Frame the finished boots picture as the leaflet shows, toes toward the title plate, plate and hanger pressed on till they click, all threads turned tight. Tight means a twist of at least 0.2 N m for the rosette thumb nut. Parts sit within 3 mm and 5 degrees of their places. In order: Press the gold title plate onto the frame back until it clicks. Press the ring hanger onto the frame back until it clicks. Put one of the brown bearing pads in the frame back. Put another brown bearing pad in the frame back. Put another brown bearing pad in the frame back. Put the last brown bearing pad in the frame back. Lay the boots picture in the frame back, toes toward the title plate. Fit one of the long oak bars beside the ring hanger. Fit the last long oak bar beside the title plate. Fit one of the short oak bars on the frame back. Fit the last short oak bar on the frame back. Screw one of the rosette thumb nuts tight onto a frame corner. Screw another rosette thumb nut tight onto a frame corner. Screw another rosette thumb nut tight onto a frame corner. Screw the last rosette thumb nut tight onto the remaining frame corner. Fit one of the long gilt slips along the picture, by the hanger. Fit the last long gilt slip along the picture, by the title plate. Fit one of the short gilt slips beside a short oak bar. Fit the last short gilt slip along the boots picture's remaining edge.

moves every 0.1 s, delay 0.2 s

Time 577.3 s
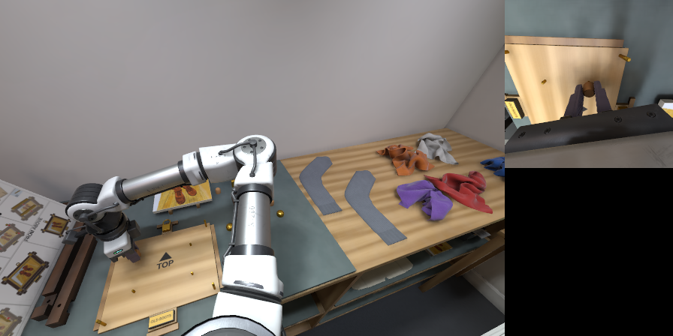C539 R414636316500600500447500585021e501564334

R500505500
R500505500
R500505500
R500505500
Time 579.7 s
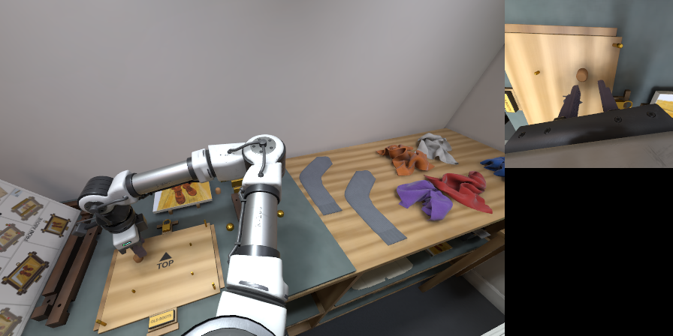C539 R418633322499600500447500585034e506563334

R533498547e533505492
R533499547e529506492
R533499547e523506493
R534499547
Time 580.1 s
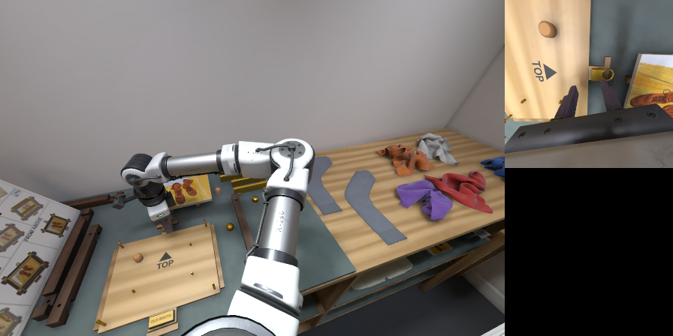C539 R430632338499600500447500585042e520564331

R534499547
R534499547
R533499547
R533499547
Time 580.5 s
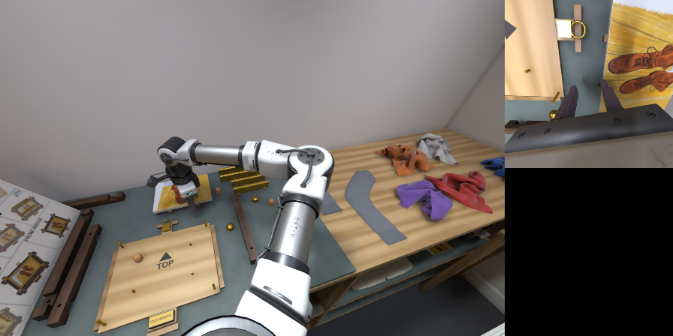C539 R446632361499600500447500585042e530566327

R532499545
R527499537
R519500527500500499500
R510500515
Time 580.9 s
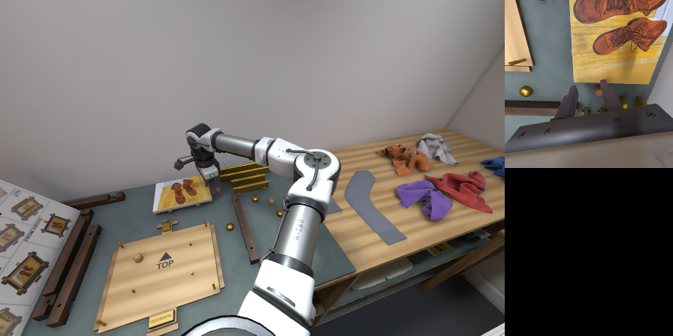C539 R460631380499600500447500585042e533568326

hold
hold
hold
R499504500
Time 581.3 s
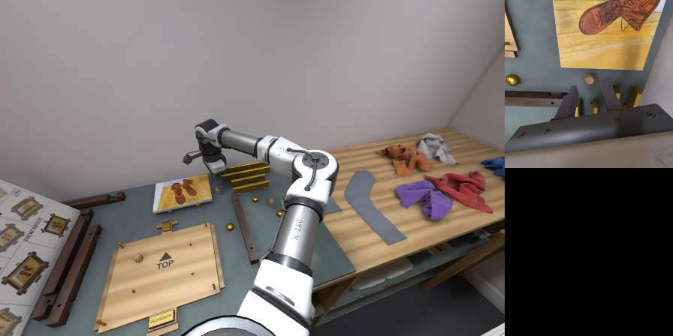C539 R463631385500600500447500585042e532568327

R499509501
R499514501
R499516501
R499518501
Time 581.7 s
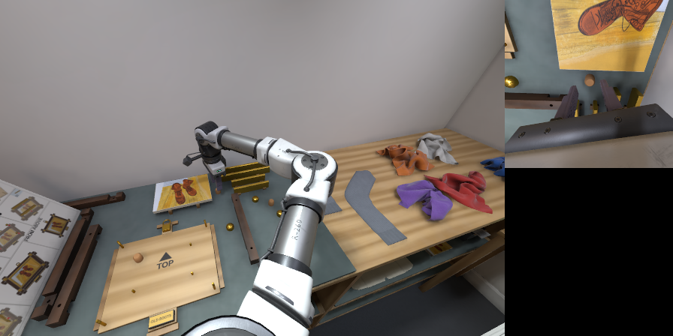C539 R463634385500600500447500585042e532569327

R499517500
R500513500
R500509500
R500505500
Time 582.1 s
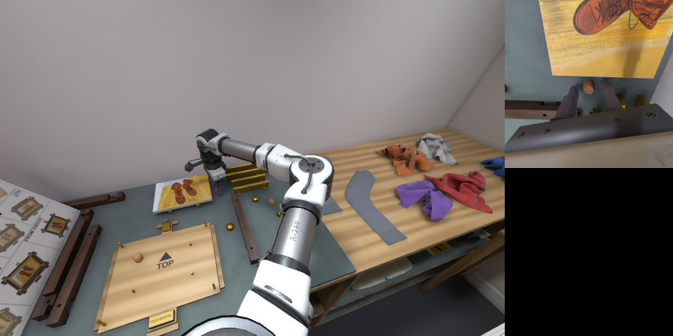C539 R463641385500600500447500585042e532573327

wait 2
R500500500500500500460
R500500500500500500460
R500500500500500500460
hold
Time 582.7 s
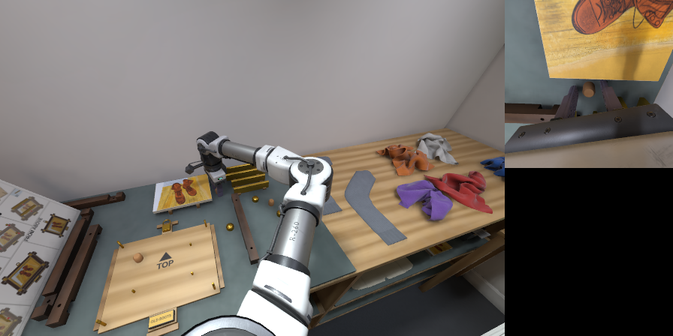C539 R463642386500600500447500585042e532574328

R500500500500500500467
hold
hold
hold
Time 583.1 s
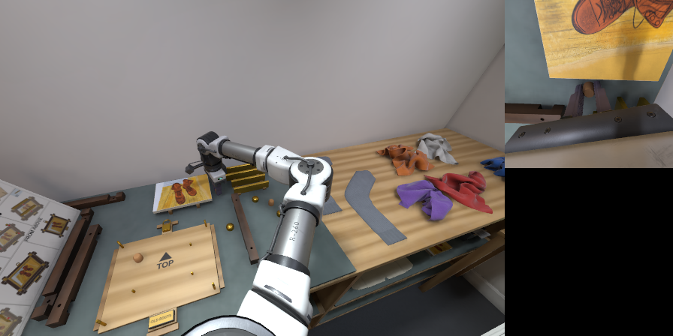C539 R463642386500600500447500585020e532574328

R500491499
R499482498
R498472492
R496468482
R493471467
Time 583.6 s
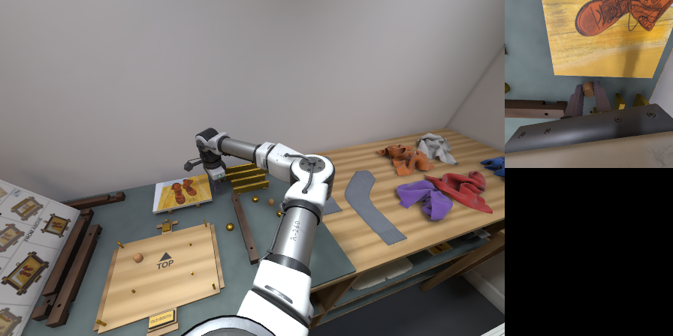C539 R462638385500600500447500585020e532572327

R490478455
R488488447
R487495444
R487500443
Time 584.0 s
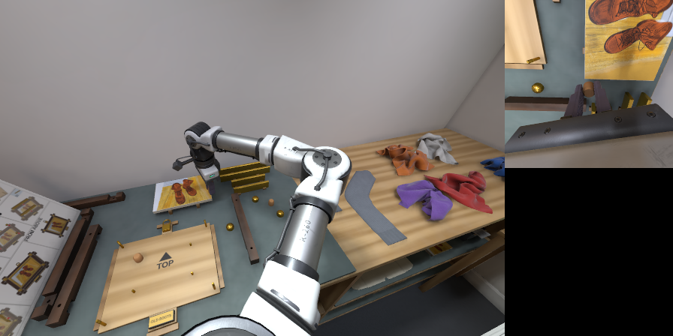C539 R459627370500600501447499585020e536565324

R487500443
R486502443
R487505444
R489512451500500501500
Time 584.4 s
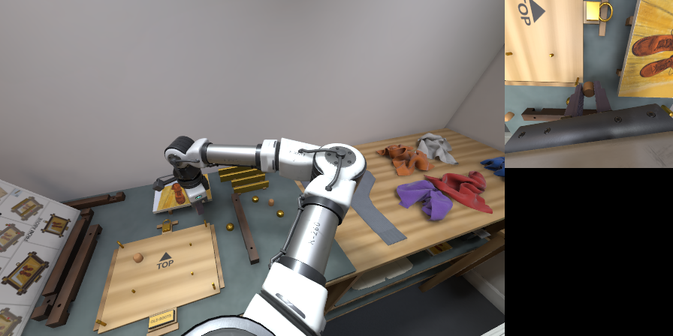C539 R455626349500600501447500585020e540561321

R491518461
R494521476
R496519489
R499511497
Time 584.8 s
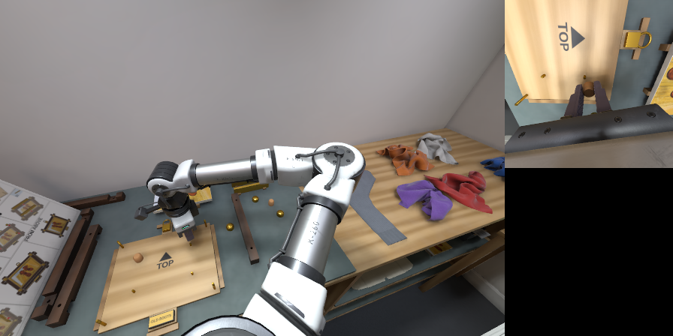C539 R450632328500600501447499585020e539560321

hold
hold
hold
hold
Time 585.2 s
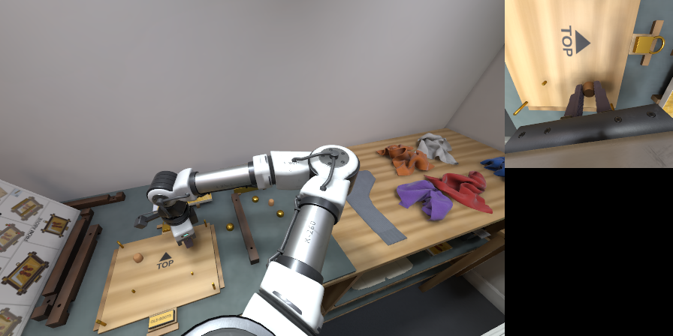C539 R449636326500600501447499585020e539563322

R500501501
R501503501
R501505501499500499500
R501505500
R500505500
R500505500
